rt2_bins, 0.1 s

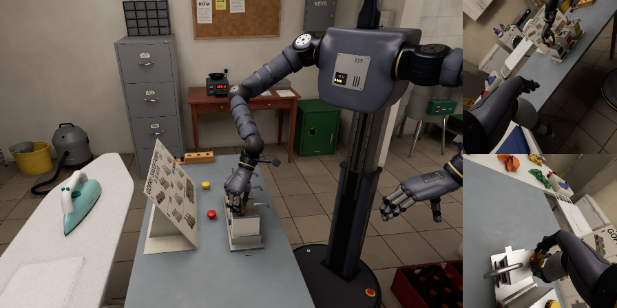R 556 -91 152, 0 0 -100, 98 21 0, 26, tips 14 26 124, 24 67 125, 7 68 125, -10 41 57, -22 41 52. L 420 380 327, 0 0 -100, -57 82 0, 96, tips 15 12 123, 21 -106 124, 4 -106 125, -13 -107 122, -28 -104 102. Base. Camera 1128 551 807, -57 -68 -46, -76 65 -2

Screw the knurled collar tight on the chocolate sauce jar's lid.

0 128 128 128 127 127 85 225 128 128 128 128 128 128 128 128 128 128 128 128 128 129 127 128 128 128 128 128 128 0 128 128 128 128 128 128 128 128 128 128 128 128 128 128 128 128 128 128
